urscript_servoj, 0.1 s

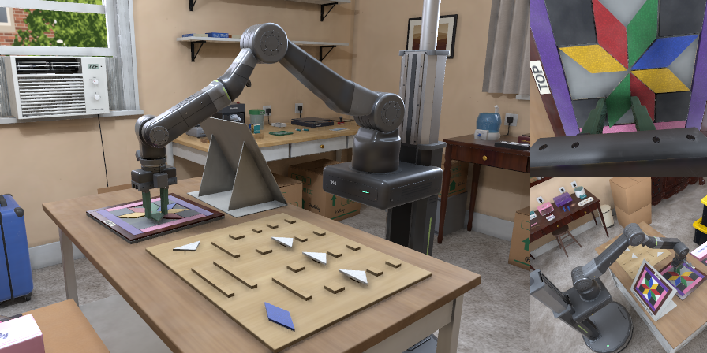R joints 12 70 49 0 61 73, 711 -209 33, 0 0 -100, -100 -8 0, 37. Torso joints 534. Base. Camera 1174 888 428, -59 -77 -25, -80 60 0
servoj([0.2148, 1.2271, 0.8482, 0.0011, 1.0663, 1.2705])
rq_move(168)
set_torso([0.534])
set_base([0.000, 0.000, 0.0000])

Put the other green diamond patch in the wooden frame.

servoj([0.2143, 1.2366, 0.8451, 0.0013, 1.0607, 1.2710])
rq_move(177)
set_base([0.000, 0.000, -0.0004])
